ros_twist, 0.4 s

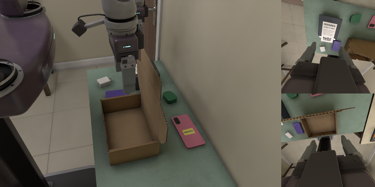R 329 -123 285, 0 0 -100, 5 -100 0, 84. L 425 214 229, 0 0 -100, 0 -100 0, 78. Base. Camera 275 -558 596, 16 75 -64, 98 -22 -1

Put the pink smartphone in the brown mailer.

right_twist: {linear: {x: 0.070, y: -0.128, z: 0.012}, angular: {x: 0.01, y: 0.00, z: 0.65}}
right_gripper: {position: 0.084}
left_twist: {linear: {x: -0.125, y: -0.081, z: -0.130}, angular: {x: 0.00, y: 0.00, z: -0.02}}
left_gripper: {position: 0.078}
cmd_vel: {linear: {x: 0.000, y: 0.000}, angular: {z: 0.000}}
